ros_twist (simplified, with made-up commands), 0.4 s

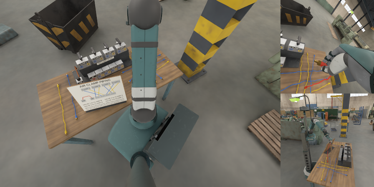R 480 -488 1293, 8 -3 -100, 58 -81 7, 9, tips 15 32 124, 22 56 126, 5 57 125. Base. Head -51 63. Camera -21 123 1811, 28 -35 -89, -78 -62 0

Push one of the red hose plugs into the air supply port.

twist: {linear: {x: 0.000, y: 0.000, z: 0.000}, angular: {x: 0.00, y: 0.00, z: 0.00}}
gripper: {position: 0.000}
thumb: {thumb_x: 0.000, thumb_y: 0.000, thumb_z: 0.000}
index: {index_x: 0.000, index_y: 0.000, index_z: 0.000}
middle: {middle_x: 0.000, middle_y: 0.000, middle_z: 0.000}
cmd_vel: {linear: {x: 0.000, y: 0.000}, angular: {z: 0.000}}
head: {pan: 0.00, tilt: 0.00}
